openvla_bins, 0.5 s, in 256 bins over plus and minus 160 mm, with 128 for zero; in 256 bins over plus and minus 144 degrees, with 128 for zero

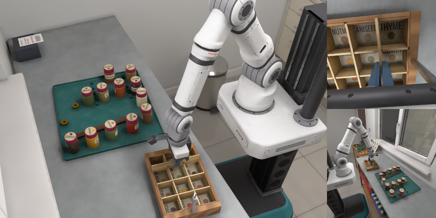R 46 187 1226, 0 70 71, -27 -69 67, 3. Base. Camera 1071, 0 -70 -71

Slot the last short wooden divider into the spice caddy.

128 142 142 128 128 128 0 128 128 128
